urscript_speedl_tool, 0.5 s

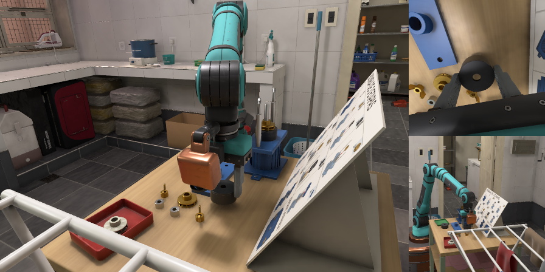R 26 322 517, 0 100 0, 88 0 -48, 57. Camera 1170, -2 36 93, 100 5 0

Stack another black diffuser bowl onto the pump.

speedl(in_tool([0.080, 0.009, -0.236, 0.00, 0.00, 0.00]), a=5)
rq_move(145)
